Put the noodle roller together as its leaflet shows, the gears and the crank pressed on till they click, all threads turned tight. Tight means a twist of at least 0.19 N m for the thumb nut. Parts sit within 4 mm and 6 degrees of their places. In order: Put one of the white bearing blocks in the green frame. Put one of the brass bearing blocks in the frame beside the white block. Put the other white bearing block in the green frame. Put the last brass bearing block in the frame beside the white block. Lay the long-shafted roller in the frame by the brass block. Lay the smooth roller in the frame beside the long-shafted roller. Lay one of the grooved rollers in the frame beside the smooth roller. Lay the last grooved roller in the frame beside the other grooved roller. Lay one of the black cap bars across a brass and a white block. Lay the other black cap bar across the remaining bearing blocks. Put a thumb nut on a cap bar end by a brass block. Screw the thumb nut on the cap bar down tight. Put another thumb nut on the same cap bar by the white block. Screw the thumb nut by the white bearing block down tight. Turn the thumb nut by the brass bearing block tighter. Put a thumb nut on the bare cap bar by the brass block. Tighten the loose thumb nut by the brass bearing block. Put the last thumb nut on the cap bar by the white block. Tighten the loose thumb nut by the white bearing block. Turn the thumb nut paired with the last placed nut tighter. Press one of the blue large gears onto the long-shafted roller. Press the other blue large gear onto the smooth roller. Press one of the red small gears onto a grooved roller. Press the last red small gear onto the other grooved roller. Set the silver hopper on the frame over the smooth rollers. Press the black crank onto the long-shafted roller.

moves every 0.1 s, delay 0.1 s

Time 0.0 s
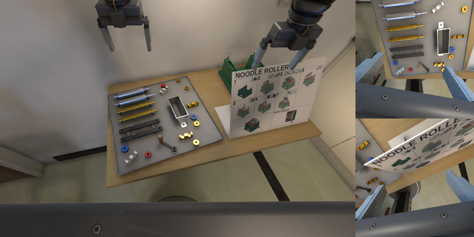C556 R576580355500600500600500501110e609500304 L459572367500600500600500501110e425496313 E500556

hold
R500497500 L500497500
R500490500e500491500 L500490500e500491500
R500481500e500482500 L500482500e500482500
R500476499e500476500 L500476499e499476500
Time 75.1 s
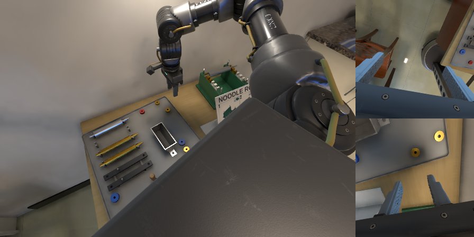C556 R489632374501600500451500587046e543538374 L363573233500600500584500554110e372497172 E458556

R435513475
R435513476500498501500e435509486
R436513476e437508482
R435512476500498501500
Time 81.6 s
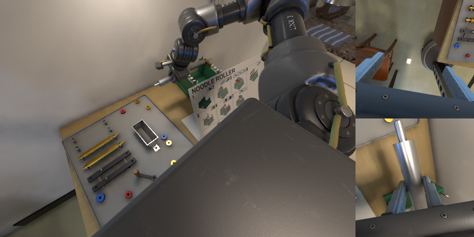C556 R490624392474589538451454574030e559538374 L362572234500600500584500554110e369498172 E458556

R491501502 L491505501
hold
hold
hold
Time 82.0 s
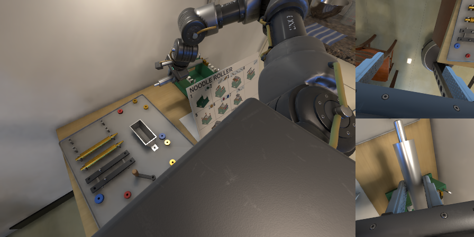C556 R491625391475589538450454574030e566538371 L363574233501600500584499554110e374498171 E458556

hold
hold
hold
hold
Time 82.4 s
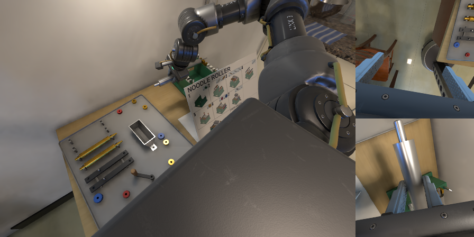C556 R490624392474589538451454574030e563538372 L363573233500600500584500554110e371498172 E458556

hold
hold
R508499506501500501500
R514500516502500502500
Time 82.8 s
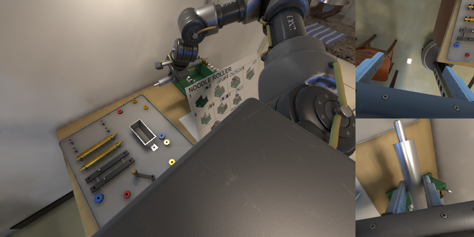C556 R490624392474589538451454574030e564538372 L363573233500600500584500554110e371498172 E458556

R523502529504500502500
R531503539505500503500
R539504546506500504500
R543503551507500505500e543514483
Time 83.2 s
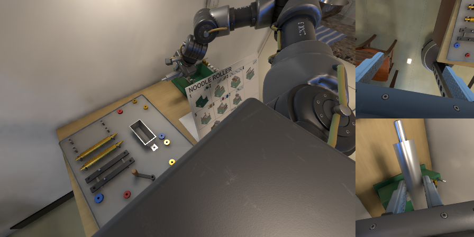C556 R500626404472586543452449571030e575542369 L363573233500600500584500554110e372498172 E458556

R543503552507500505500e536512484
R541503549507500504500e528510486
R534506541506500503500
R526509532505500503500
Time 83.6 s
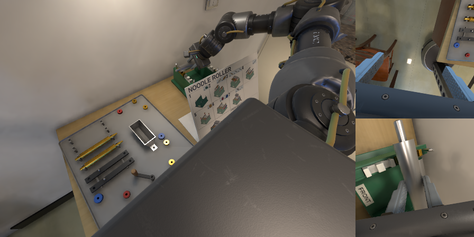C556 R516628425466580550455440566030e589547363 L363573233500600500584500554110e371498172 E458556

R514513518
R507516508
R501511501e499507500
hold
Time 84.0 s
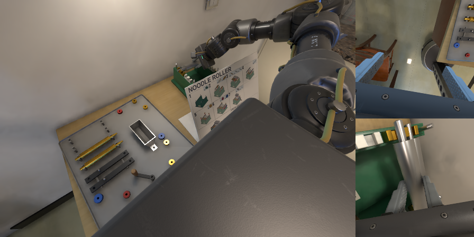C556 R522634432465578552456437564030e591550362 L363573233500600500584500554110e371498172 E458556

hold
hold
hold
hold
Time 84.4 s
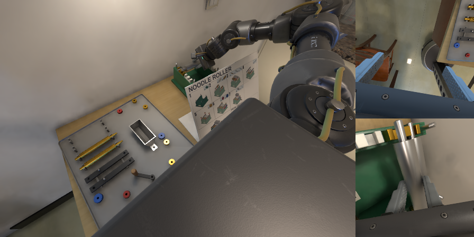C556 R522634432465578552456437564030e591551362 L363572233500600500584500554110e372497172 E458556

hold
hold
hold
R499498499
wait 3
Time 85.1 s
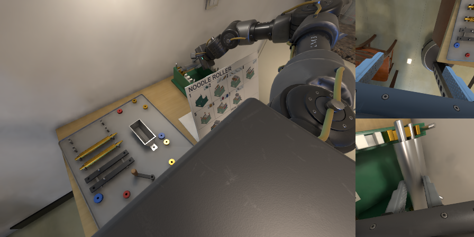C556 R522634432465578552456437564030e591551362 L363572233500600500584500554110e372497172 E458556

R500499500501501500500
R500501501
R500502502
R500503501
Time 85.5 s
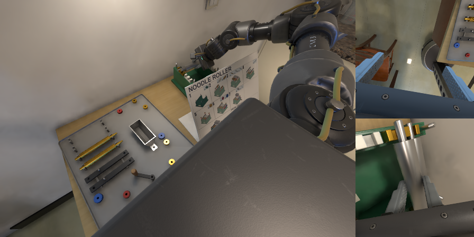C556 R521635432465577553457437564030e591551362 L363572233500600500584500554110e372497172 E458556

R500503500
R500502499
R500500499
R500500499
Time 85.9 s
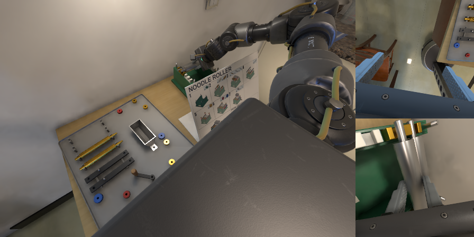C556 R521636433465578553457437564030e590552363 L363572233500600500584500554110e372497172 E458556

R500500499
R500502499
R500503499
R500504499
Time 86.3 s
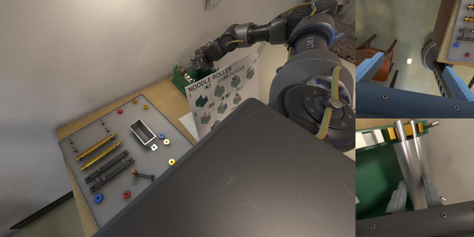C556 R521637433465577553457437564030e590552363 L363572233500600500584500554110e372497172 E458556

R500503500
R500503500
R500503499
R500503499
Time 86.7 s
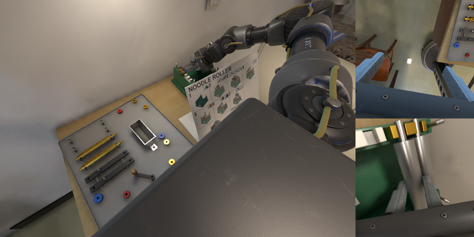C556 R521639433465577553457437564030e589553363 L363572233500600500584500554110e372497172 E458556

R500502499
hold
R501500499
hold
hold
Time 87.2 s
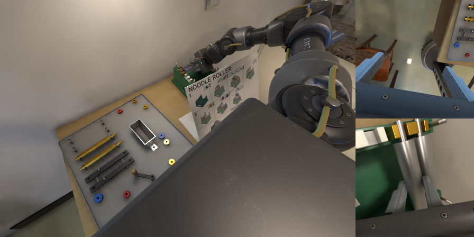C556 R521640433465577553457436564030e589553364 L363572233500600500584500554110e372497172 E458556

R500501500500500499513
hold
hold
hold
hold
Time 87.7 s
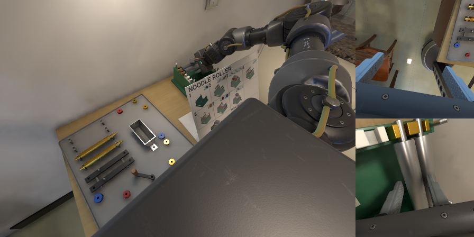C556 R521641433465577553457437564043e588553364 L363572233500600500584500554110e372497172 E458556

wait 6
R501501501
hold
hold
hold
R503493495
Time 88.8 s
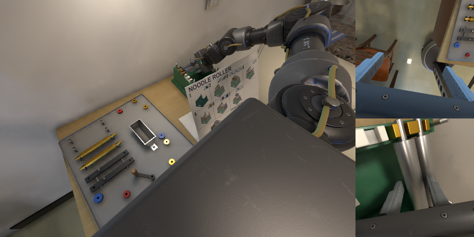C556 R522641433465577553457437564043e588554364 L363572233500600500584500554110e372497172 E458556

R505485489499500499500
R500474480495499496500
R492469471489498492500
R476469463485496489500
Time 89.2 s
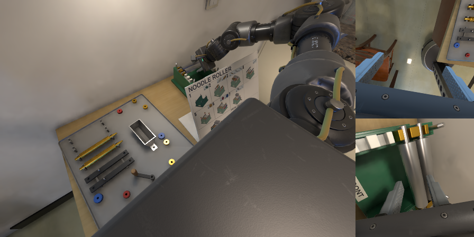C556 R522634427468581549454441566043e592552362 L363572233500600500584500554110e371497172 E458556

R463475457484496487500
R454485454486497488500e450476522
R451495453490498491500e447479520
R450500451492499494500
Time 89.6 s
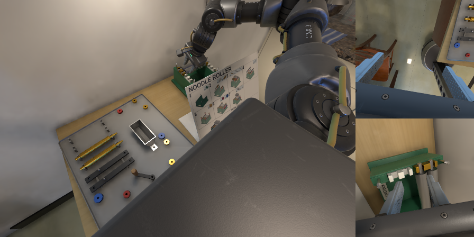C556 R508626410479593532444462573043e580544367 L363573233500600500584500554110e372498172 E458556

R451502451493499495500
R451503451493498495500
R451504452493498495500
R451506452494499496500e437494504
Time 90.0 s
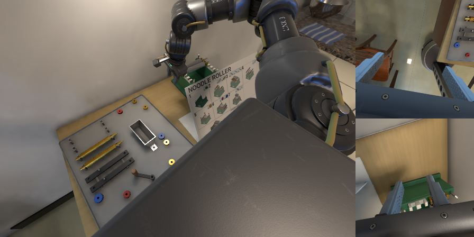C556 R488627390486596522440473575043e558540373 L363573233500600500584500554110e371498172 E458556

R452508452495499496500
R452510450495498497500
R453511450495499497500
R455513452496499498500e439506489
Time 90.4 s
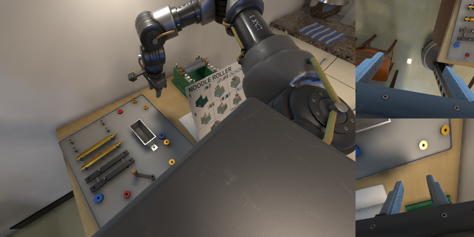C556 R469630371490598516437482576043e533539374 L363573233500600500584500554110e372498172 E458556

R454515451496499498500
R454515451496499498500
R453515450496499498500
R454514452497499498500
